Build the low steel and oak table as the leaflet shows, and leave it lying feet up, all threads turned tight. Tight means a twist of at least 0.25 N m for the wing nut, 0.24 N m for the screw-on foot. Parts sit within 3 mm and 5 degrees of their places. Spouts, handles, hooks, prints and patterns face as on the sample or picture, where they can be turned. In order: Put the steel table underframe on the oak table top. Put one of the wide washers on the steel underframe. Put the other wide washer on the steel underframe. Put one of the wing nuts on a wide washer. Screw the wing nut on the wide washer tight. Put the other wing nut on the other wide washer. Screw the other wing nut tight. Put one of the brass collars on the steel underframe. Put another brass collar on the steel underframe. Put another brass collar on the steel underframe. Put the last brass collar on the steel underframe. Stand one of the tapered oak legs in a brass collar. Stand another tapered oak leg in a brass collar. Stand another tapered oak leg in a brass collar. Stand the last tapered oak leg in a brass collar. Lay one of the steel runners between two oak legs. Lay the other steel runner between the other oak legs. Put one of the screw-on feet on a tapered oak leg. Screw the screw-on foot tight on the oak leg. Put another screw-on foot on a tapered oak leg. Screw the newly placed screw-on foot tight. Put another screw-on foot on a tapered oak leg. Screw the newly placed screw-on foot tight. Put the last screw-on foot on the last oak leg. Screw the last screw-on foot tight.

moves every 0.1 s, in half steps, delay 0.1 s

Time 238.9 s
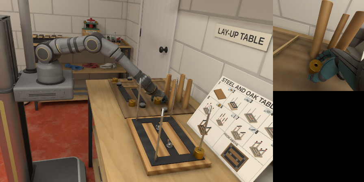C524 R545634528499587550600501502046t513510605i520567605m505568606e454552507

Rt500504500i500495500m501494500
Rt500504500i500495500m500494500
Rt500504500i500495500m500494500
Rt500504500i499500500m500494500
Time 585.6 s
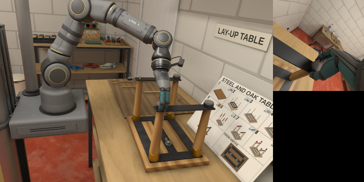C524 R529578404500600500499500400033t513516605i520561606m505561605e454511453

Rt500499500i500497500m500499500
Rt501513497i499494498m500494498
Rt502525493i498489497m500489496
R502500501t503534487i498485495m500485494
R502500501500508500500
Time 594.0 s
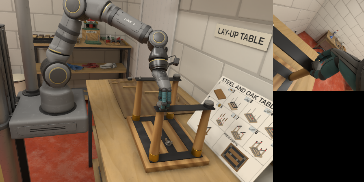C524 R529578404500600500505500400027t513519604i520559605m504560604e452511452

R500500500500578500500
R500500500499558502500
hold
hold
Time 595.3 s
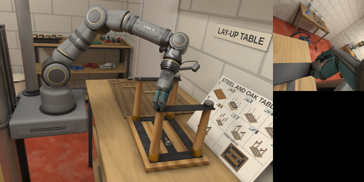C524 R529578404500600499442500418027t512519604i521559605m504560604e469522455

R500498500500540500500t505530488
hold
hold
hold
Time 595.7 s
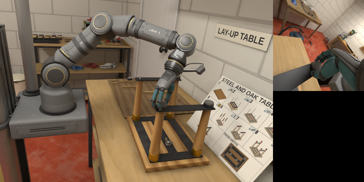C524 R529578404500600499429500429027t512520604i521559605m504560605e473525454

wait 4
R498498499
hold
hold
Rt503523492i498488497m500489496
R498498499500496500500t501508498i499496499m500496499
R498498499500488500500t500499500i500501500m500501500
R499498502500474500500t500499500
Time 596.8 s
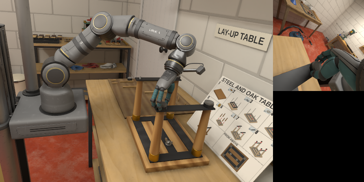C524 R529578404500600499431500428030t513518604i520560605m504560605e473525454

R500498500500444500500t500499500i500502500m500502500
R500498500500414500500t500499500i500502500m500502500
R500498500500390500500t500494500i500506500m500506500
R499500502500378500500t499500500i499498500m501498500
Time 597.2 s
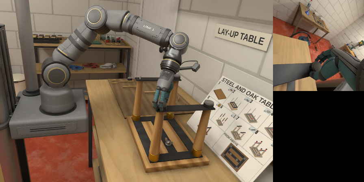C524 R529577403501600500462500408035t513515604i521563605m504563605e464517455

R499500502500374500500t499501500i499496500m501496500
R500502503500380500500t500501500i500496500m501496500
R500500503500412500500i500496500m500496500
R502500501498448499500i500496500m500496500
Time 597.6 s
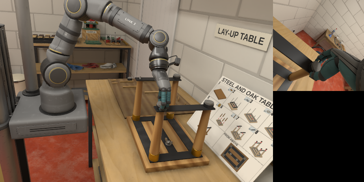C524 R529578404500600500524500403033t513514604i520560605m505560605e447509450

Ri500501500
Rt500506500i500498500m500499500
Rt501518496i499492498m500494497
Rt502529491i498486496m500488495
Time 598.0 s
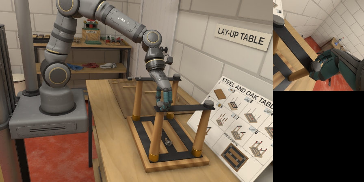C524 R529578404501600500534499406029t513517604i520559605m505558605e445508449

Rt502523493i499488497m500489496
R503500500500504500500t503523493
R503500500500522500500t503526491i498486496m500488495
R503500500500544500500t504529490i498485496m499486495
R503500500502562501500
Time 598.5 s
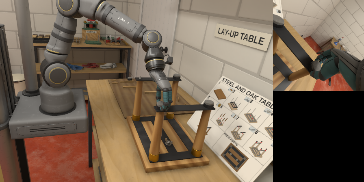C524 R529578404501600500529499404027t512519604i520559605m505558605e447509450

R503500500500572500500
R503500500500574500500m500486494
R502500501500572500500
R502500501500552500500
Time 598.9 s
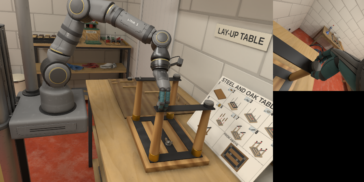C524 R529578404501600500492500400027t510519604i521558605m505558605e457513454

Rt508529489
R500500500500514500500
hold
hold
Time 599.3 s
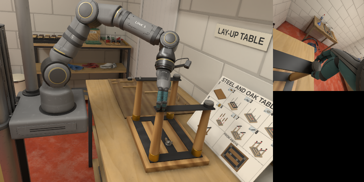C524 R529578404501600499475500403027t509519604i521558605m505558605e460515455

Rt510529489i497485495
hold
hold
R503500500
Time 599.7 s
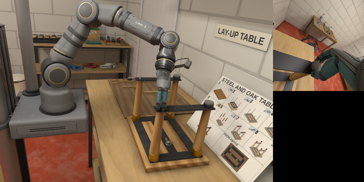C524 R529578404501600499474500403027t511519604i521558605m505558605e460515455

hold
hold
R501500498500520500500
R501500498500540500500
R504500498500556500500t510529489
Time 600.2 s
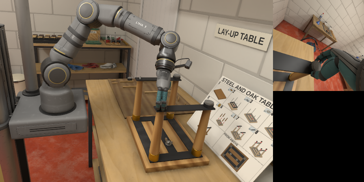C524 R529578404501600499467500406027t510519604i521558605m505558605e462516456

R501500498502564501500
R501500498502566501500
R501500498502564501500
R501500498500548500500t513530489
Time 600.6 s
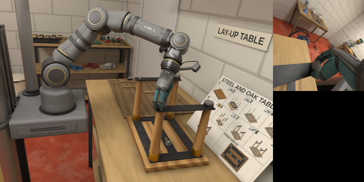C524 R529578404500600500438500421027t508519604i521557605m505559605e471523455

hold
hold
Rt516530488
hold
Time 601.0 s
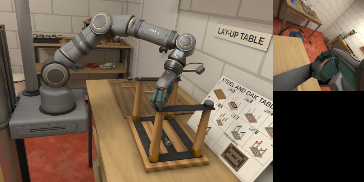C524 R529578404500600499430500429027t507519604i521557605m506559605e473525454

Rt517530488
R500500500500504500500
R501500498500516500500t518530488
R501500498500530500500
R501500498500542500500
R501500498500544500500
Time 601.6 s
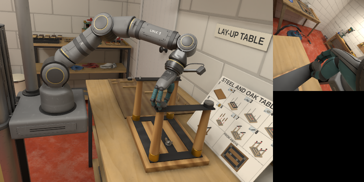C524 R529578404500600499423500437027t509518604i521558605m506559605e475527453

R501500498500534500500t518531487i496485495
Rt511529488m499484494
hold
hold
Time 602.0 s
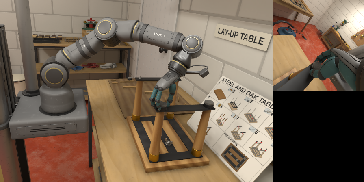C524 R529578403500600499415500447026t518520604i520556605m505559605e478530451

R499500504502504501500t507528489
Rt497520493m499484493
Rt489513496i499487496m500484494
Rt490507499
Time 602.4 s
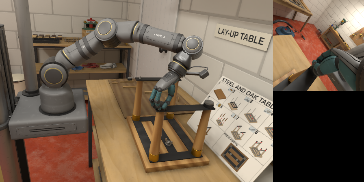C524 R528578402500600499414499449000t526545595i518550603m504554604e478530450

R505498512t491504500i499488497m500485495
R503500505t492504500i499486496m499484494
R501500498t492504499i499486495m499483493
R501500490t492506497i499485494m499482492
